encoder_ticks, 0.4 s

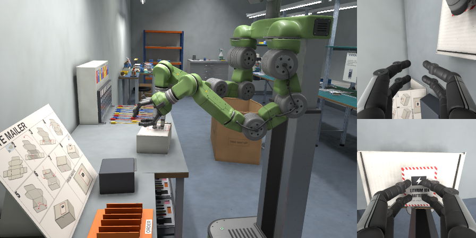R joints -20 -7 90 31 122 143 -119, 517 -50 97, 7 -1 -100, -16 -99 0, 20, tips 18 -18 147, 18 18 147, -18 19 146, -18 -18 146. L joints -7 -22 66 86 35 -90 22, 609 91 171, 77 -25 -58, -57 11 -81, 24, tips 18 20 147, 18 -20 147, -18 -20 146, -18 20 147. Torso joints 619. Base. Camera 638 1260 478, -16 -95 -26, -99 16 3
1825,1971,3075,2399,3432,3679,699,20,18,-18,147,18,18,147,-18,19,146,-18,-18,146,1963,1793,2799,3022,2451,1026,2300,24,18,20,147,18,-20,147,-18,-20,146,-18,20,147,619,0,0,2048

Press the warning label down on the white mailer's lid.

1814,1916,3127,2413,3412,3701,691,20,18,-18,147,18,18,147,-18,18,147,-18,-18,147,1963,1789,2802,3026,2452,1023,2302,24,18,20,147,18,-20,147,-18,-20,147,-18,20,147,618,0,0,2048
